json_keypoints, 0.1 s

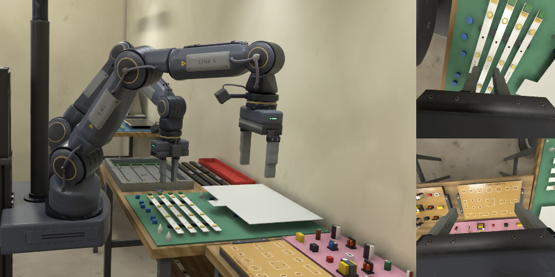R 388 -621 256, 0 0 -100, 0 100 0, 110. L 346 -109 102, 0 0 -100, 97 23 0, 27. Base. Camera -70 -1522 465, 35 92 -15, 94 -35 6
{"right": {"points": [388.2, -621.2, 376.2, 388.0, -685.8, 256.0, 388.1, -555.8, 256.4]}, "left": {"points": [346.8, -109.8, 221.9, 369.0, -103.9, 101.8, 323.5, -114.8, 102.0]}, "base": [0.0, 0.0, 0.000]}

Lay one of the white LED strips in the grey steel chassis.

{"right": {"points": [388.3, -620.2, 376.1, 388.2, -685.2, 256.1, 388.3, -555.2, 256.1]}, "left": {"points": [330.4, -138.9, 201.9, 354.1, -137.1, 81.9, 307.5, -140.9, 81.8]}}
